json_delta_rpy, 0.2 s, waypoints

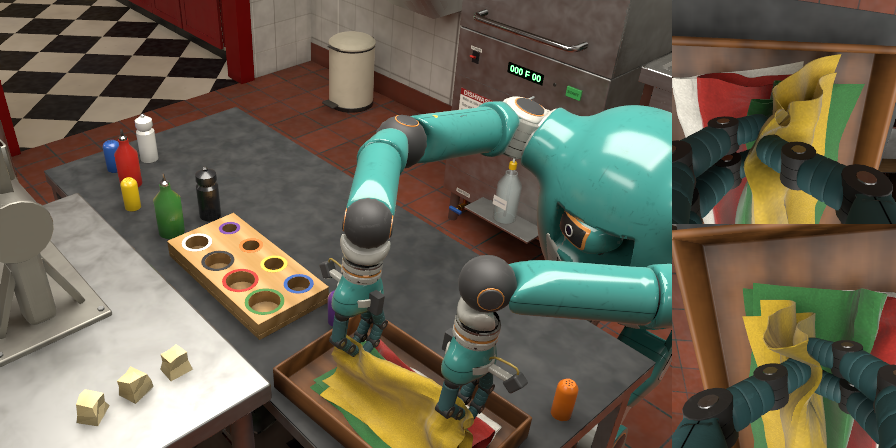R 681 -92 87, 13 1 -99, -99 -4 -13, 0, tips 0 8 141, 12 19 146, -12 23 145. L 656 105 91, 10 0 -99, 99 4 10, 0, tips 0 -8 138, 12 -17 145, -12 -16 145. Base. Camera 1237 502 902, -54 -61 -57, -75 66 0

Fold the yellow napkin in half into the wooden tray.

{"right": {"position": {"x": -10.2, "y": -0.9, "z": -5.1}, "rotation": {"roll": 0.0, "pitch": 2.7, "yaw": 0.0}, "thumb": {"thumb_x": 0.0, "thumb_y": 17.3, "thumb_z": -13.1}, "index": {"index_x": 0.0, "index_y": -23.7, "index_z": -9.8}, "middle": {"middle_x": 0.0, "middle_y": -12.9, "middle_z": -4.1}}, "left": {"position": {"x": -7.2, "y": -0.1, "z": -3.6}, "rotation": {"roll": 0.1, "pitch": 2.0, "yaw": 0.0}, "thumb": {"thumb_x": 0.0, "thumb_y": -12.6, "thumb_z": -8.4}, "index": {"index_x": 0.0, "index_y": 19.0, "index_z": -8.2}, "middle": {"middle_x": 0.0, "middle_y": 19.9, "middle_z": -9.1}}, "base": {"forward": 0.0, "left": -0.1, "turn_left": 0.0}}
